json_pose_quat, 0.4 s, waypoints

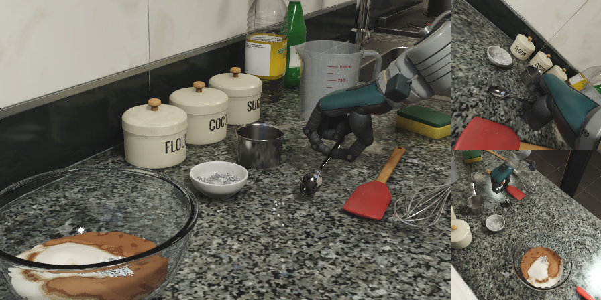R 406 -500 42, 13 -13 -98, 67 -72 18, 0, tips 17 37 106, 20 53 107, 7 44 66, -10 41 59, -21 41 53. Camera 747 263 391, -21 -90 -38, -98 22 2
{"arm": {"position": [0.406, -0.500, 0.042], "rotation": [0.086, 0.925, 0.367, 0.034], "gripper": 0.000, "thumb": [0.017, 0.037, 0.106], "index": [0.020, 0.053, 0.107], "middle": [0.007, 0.044, 0.066], "ring": [-0.010, 0.041, 0.059], "little": [-0.021, 0.041, 0.053]}}

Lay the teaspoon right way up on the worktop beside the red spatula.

{"arm": {"position": [0.406, -0.500, 0.053], "rotation": [0.085, 0.925, 0.368, 0.034], "thumb": [0.018, 0.039, 0.105], "index": [0.020, 0.051, 0.106]}}
